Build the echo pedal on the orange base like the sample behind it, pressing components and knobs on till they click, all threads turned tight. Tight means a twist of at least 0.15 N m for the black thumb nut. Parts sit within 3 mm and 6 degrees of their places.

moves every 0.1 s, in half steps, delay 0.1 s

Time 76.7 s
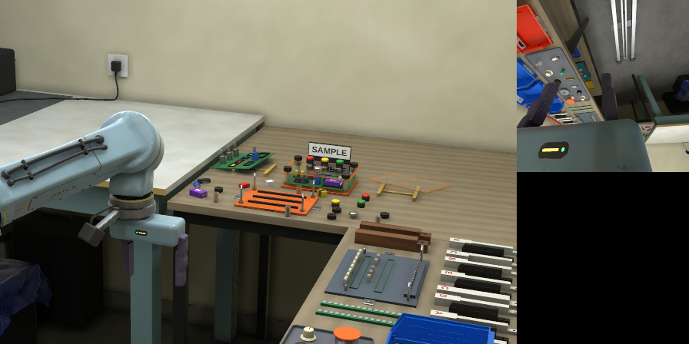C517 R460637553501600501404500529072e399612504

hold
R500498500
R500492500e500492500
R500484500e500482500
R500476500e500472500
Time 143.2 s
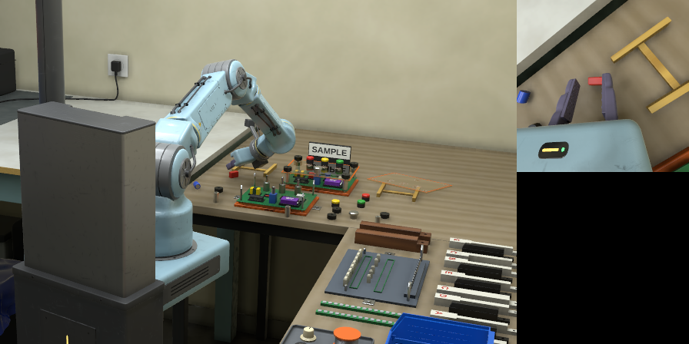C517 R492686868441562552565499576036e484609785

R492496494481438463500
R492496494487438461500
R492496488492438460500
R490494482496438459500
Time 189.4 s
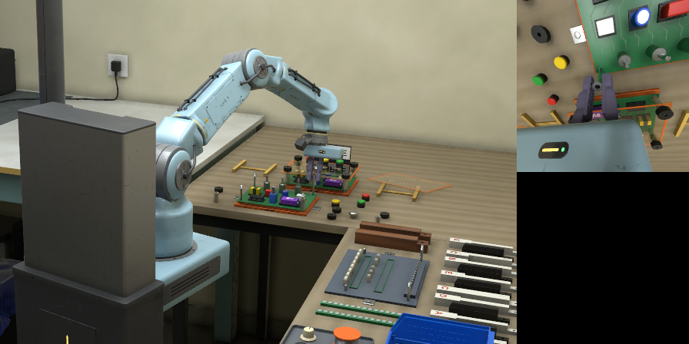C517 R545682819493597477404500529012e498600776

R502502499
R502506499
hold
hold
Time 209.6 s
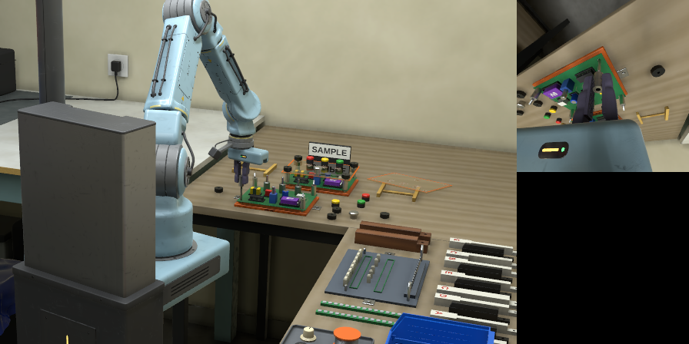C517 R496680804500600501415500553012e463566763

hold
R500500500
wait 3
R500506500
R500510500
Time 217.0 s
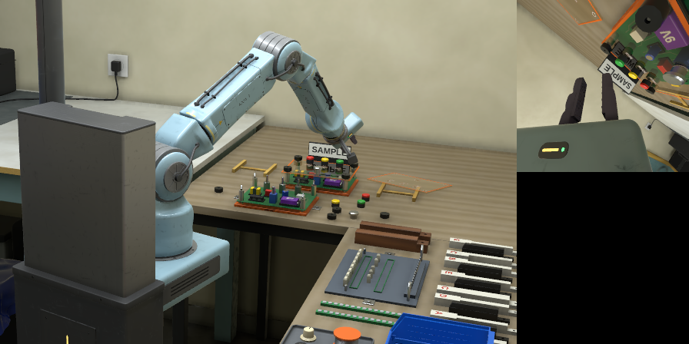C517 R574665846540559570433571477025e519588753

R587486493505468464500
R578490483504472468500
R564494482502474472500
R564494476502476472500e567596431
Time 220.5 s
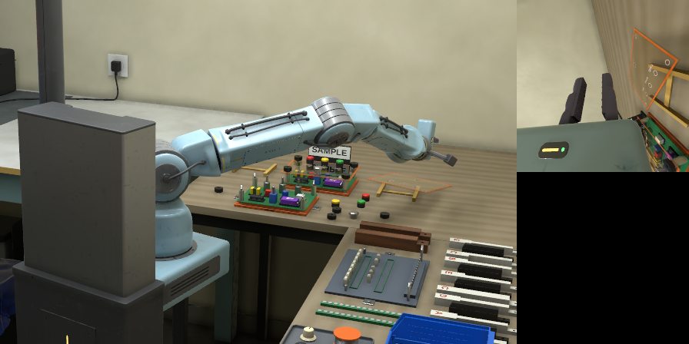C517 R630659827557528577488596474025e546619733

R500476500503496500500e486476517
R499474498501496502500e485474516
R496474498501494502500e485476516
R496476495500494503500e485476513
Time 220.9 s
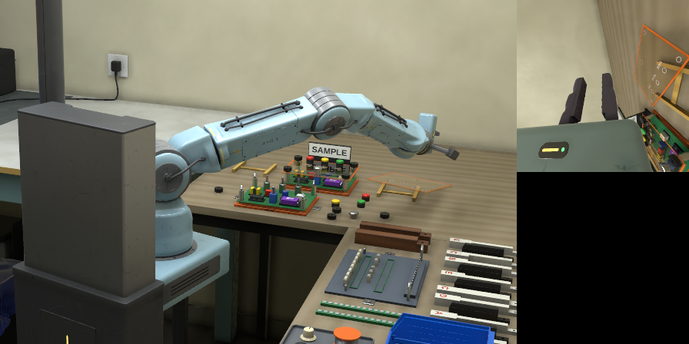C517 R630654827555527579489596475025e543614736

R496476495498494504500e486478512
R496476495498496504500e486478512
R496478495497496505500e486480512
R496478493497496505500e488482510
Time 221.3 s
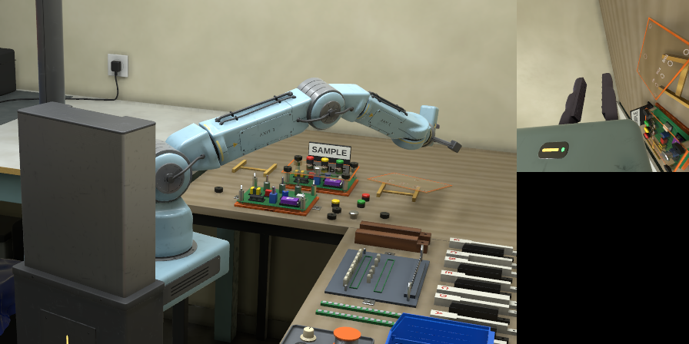C517 R629649827550528582488596474025e540610739

R496482493497496505500e488484508
R496484493497498505500e490484506
R498484491497498505500e491486505
R498488494497500505500
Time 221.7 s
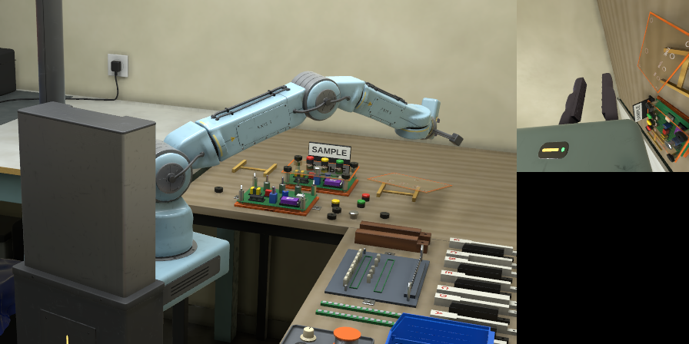C517 R628644825547532582485595472025e538606741

R499490496497500503500
R499494496497500503500
R502496496
hold
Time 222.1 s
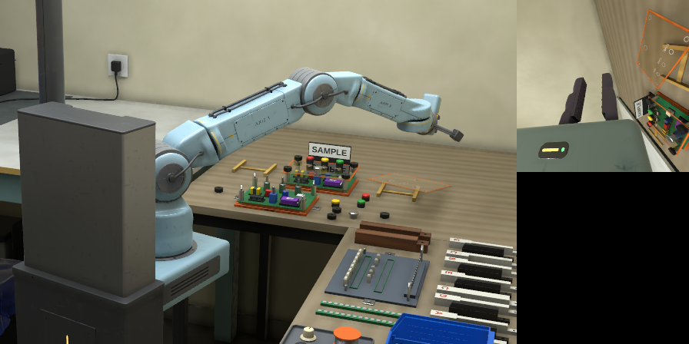C517 R628642824546535582482594470025e536604742

hold
R498504501
R498522501
R497544503500498500500
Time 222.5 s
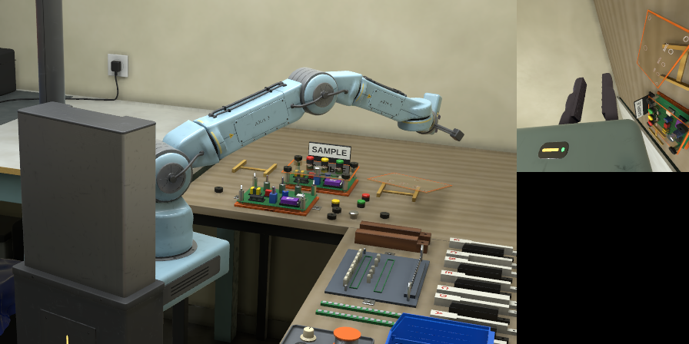C517 R628642824545536582482593469025e536604742

R495564504
R497572505500498497500
R497564505
R497544503
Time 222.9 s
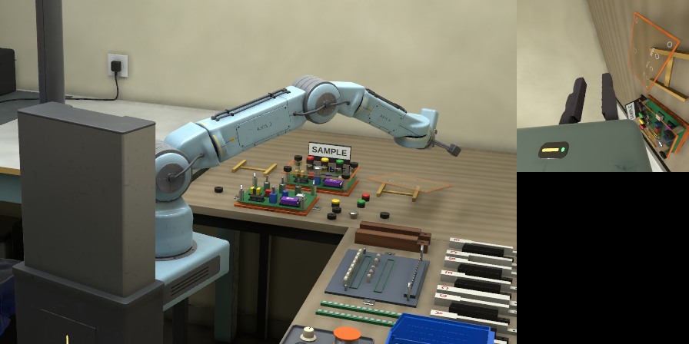C517 R627655825545535582483594469025e539610742

R496522501
hold
hold
hold
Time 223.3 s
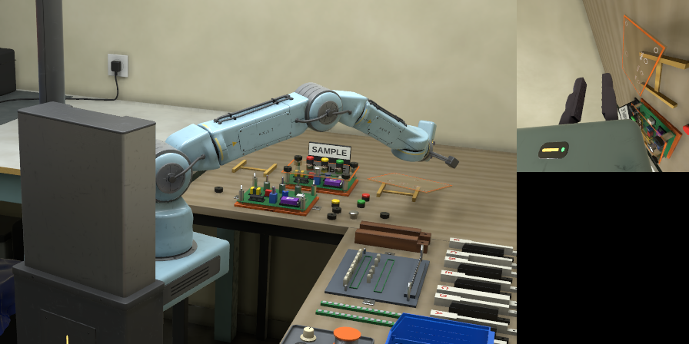C517 R627661825545535582483594469025e540613742

hold
R500504500
R500516500e498518501
R501532502e498534501
R501546502e501544502
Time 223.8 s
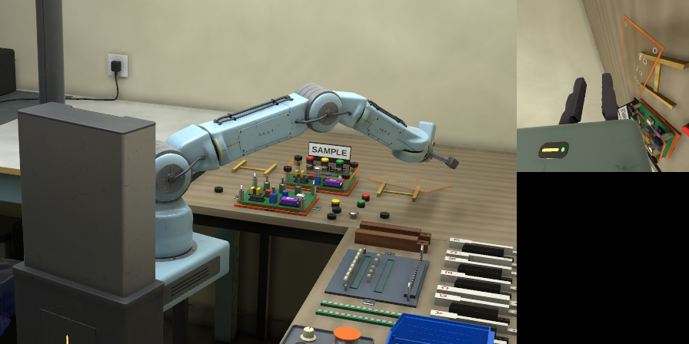C517 R627662825545535582483594469025e540614742

R500546500e503542500
R499542498e502540499
R500540500e500542500
R500542500e500544500
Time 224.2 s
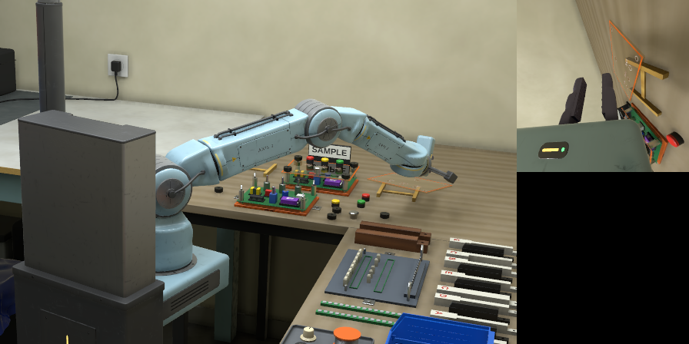C517 R627672825545535582483594469025e540624742

R500544500e500542500
R500534500e500536500
R500520500e497526500
hold
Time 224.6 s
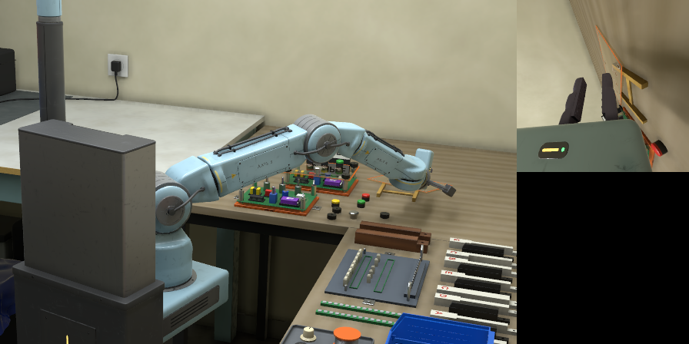C517 R627681825545535582483594469025e540633742

hold
hold
hold
hold
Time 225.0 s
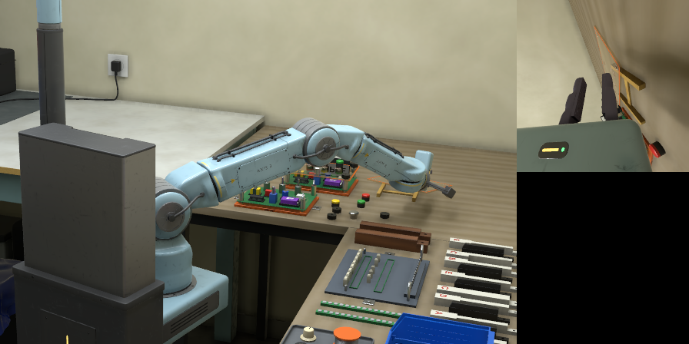C517 R627682825545535582483594469025e540634742

R497516503503500500500
R494532505
R492538507503500500500
R494530508
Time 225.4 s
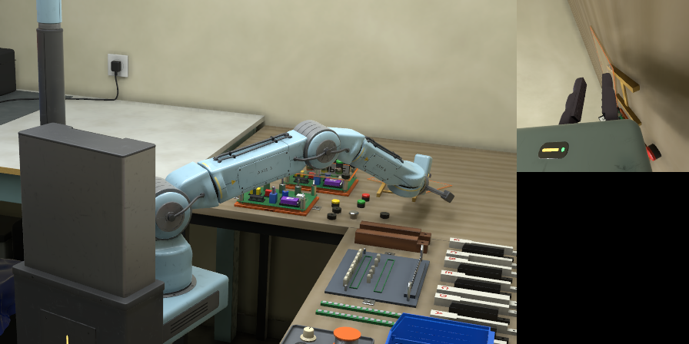C517 R626686826545534583483594470025e540636742

R498528504502500499500
R502522506
R506512510502500499500
R509506519
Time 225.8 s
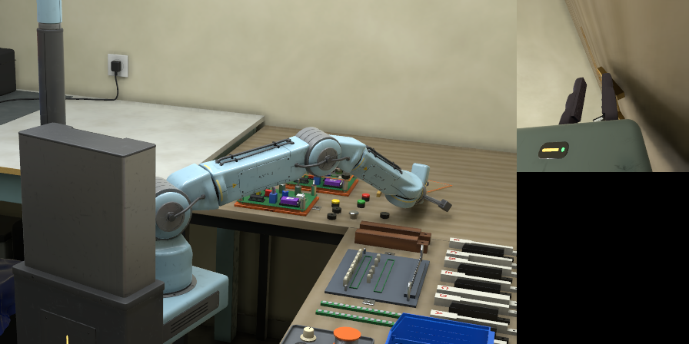C517 R626691827545533583484594471025e541641743

R510502521
R511504519502500499500
R513502518
R509500516
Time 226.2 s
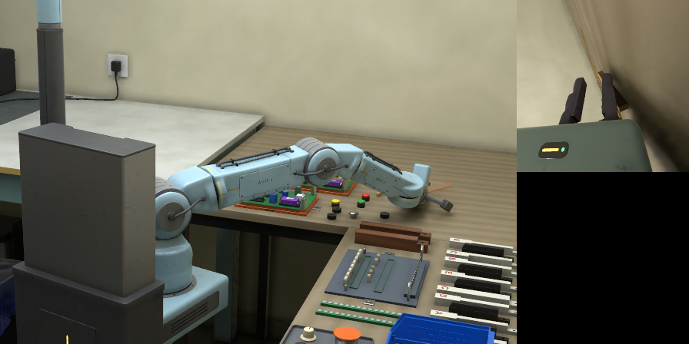C517 R628692831545532583485595472025e541648746

R504498510
hold
hold
R500498500
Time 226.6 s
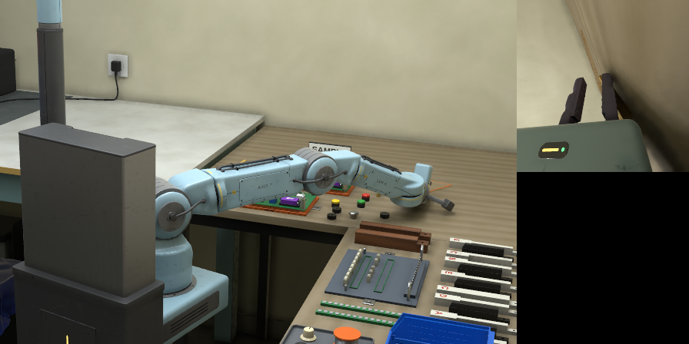C517 R629692833545532584485595472025e540654747

hold
hold
R500500500500500500475
hold
hold
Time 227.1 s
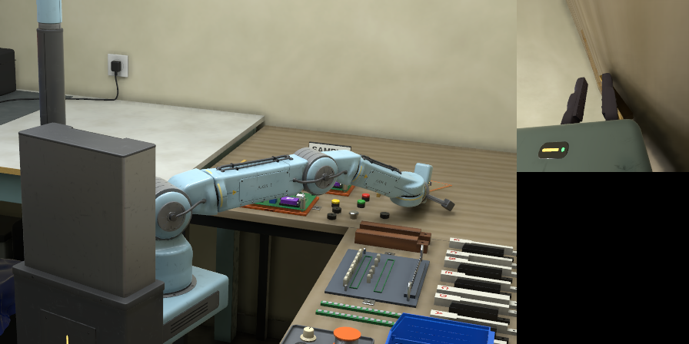C517 R629692833545532584485595472019e540654747

hold
hold
hold
hold
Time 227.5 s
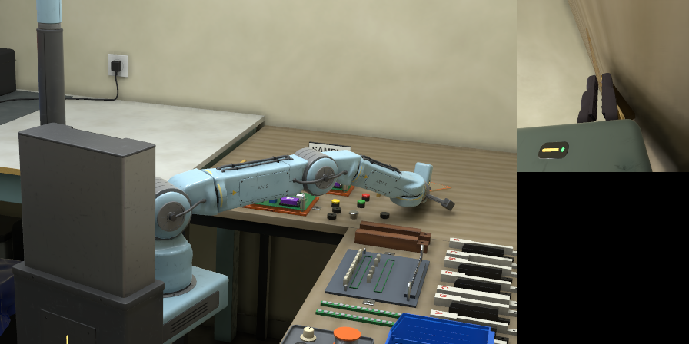C517 R629691834545530584485595474007e540654747

hold
hold
hold
R496502498497500500500
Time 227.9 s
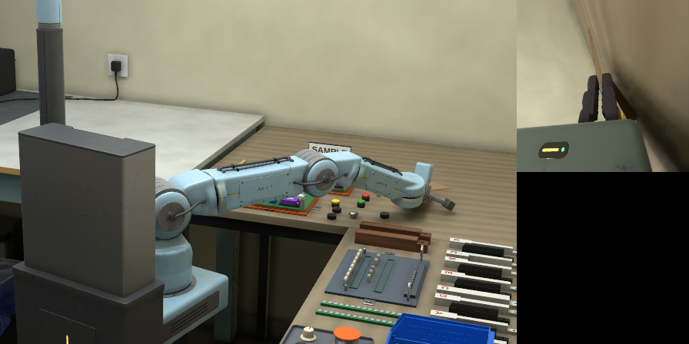C517 R629691834545528585485596476006e541655747

R496488498503500497500
R495476497506500495500
R495470497508498493500
R495460497515498490500
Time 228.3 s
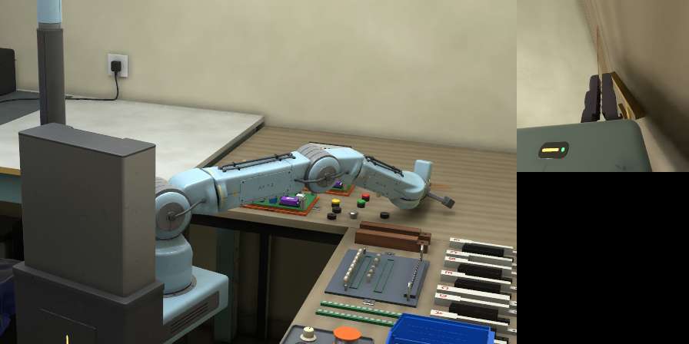C517 R629687833547522586488598481003e541651745

R496442498528498486500
R497440497529500485500
R499446496522500489500
R499464498513500494500
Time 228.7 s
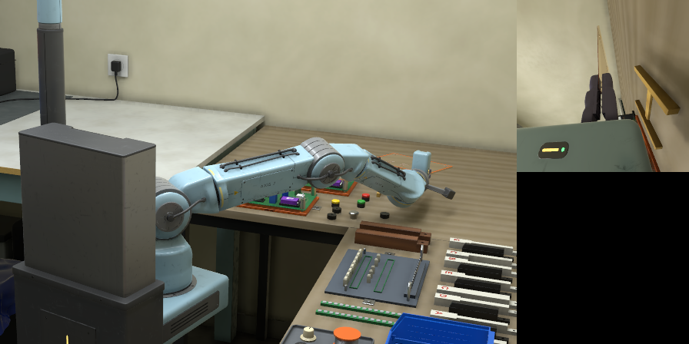C517 R628676832547503588498600498003e543646741

R502484499
R500498500
hold
hold
hold
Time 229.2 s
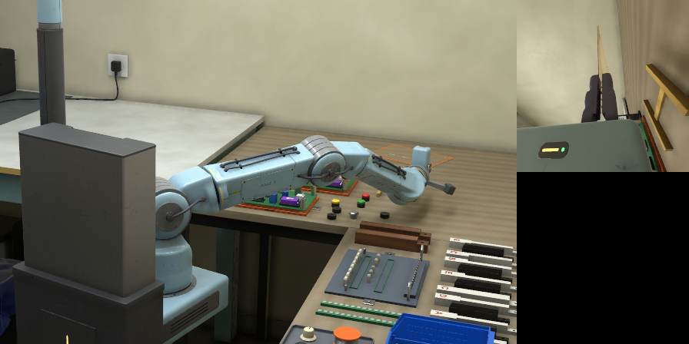C517 R628673832547499588500600501003e543645740

R500494500
R500482500e502484499
R500466500e502468499
R500454500e502456499
R500450500e499452498
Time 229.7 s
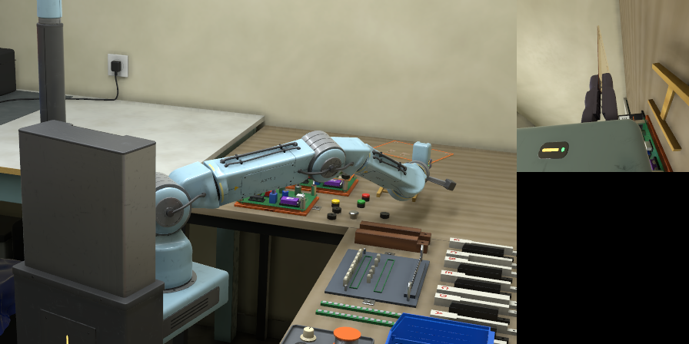C517 R628668832547499588500600501003e543641740

R500444500e499448498
R500450500e500452500
R500454500e500456500
R500462500e500460500
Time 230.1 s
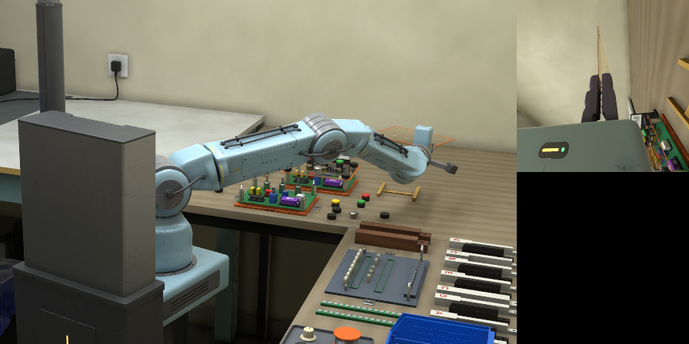C517 R628657832547499588500600501003e543630740

R500472500e502468499
R500488500
R500498500
hold
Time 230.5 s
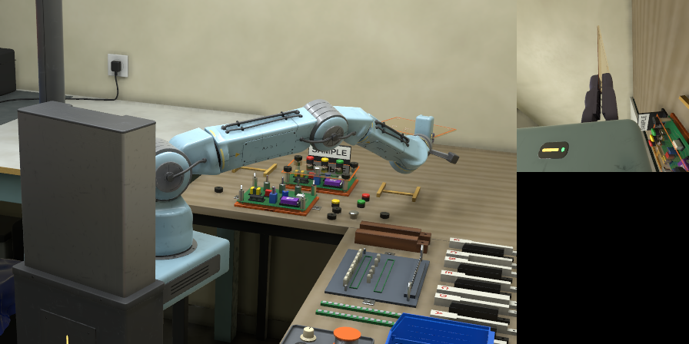C517 R628651832547499588500600501003e544623740

hold
hold
B498500500
B491498500
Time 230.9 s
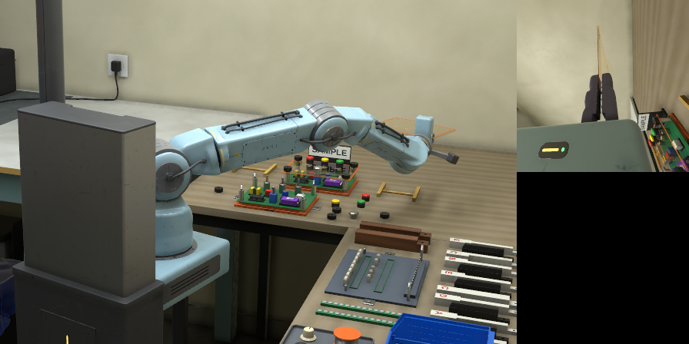C517 R628651832547499588500600501003e543623740

B478494500
B464491500
B453488500
B446486500
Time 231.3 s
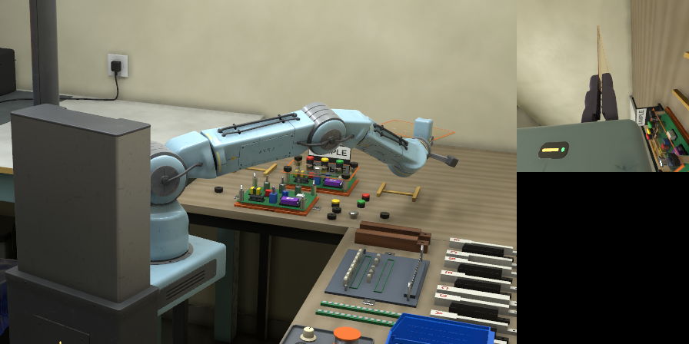C517 R626652824547499588500600501003e541623731

B444486500
B446487499
B453489499
B463491500
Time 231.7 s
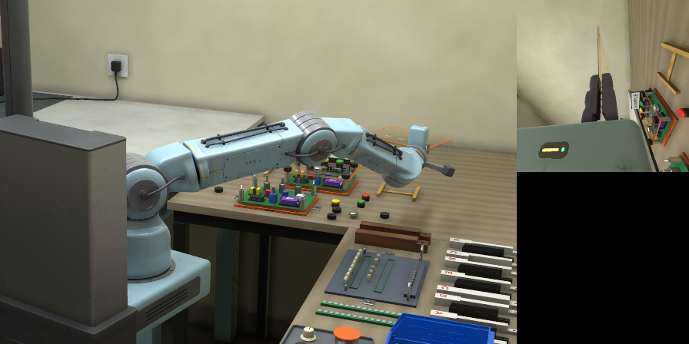C517 R618651799547499588500600501003e534623707

B476493500
hold
hold
hold
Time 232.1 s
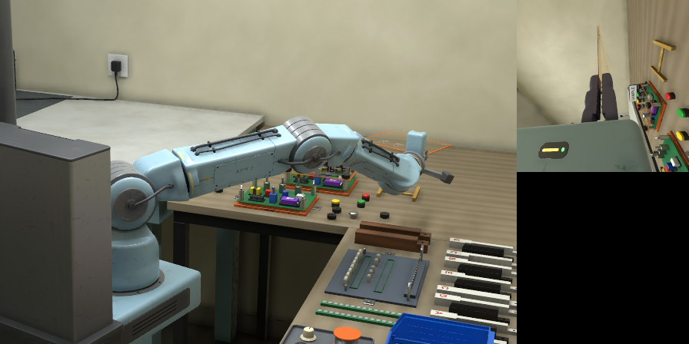C517 R615651787547499588500600501003e530623696

hold
hold
hold
R479492500503504500500
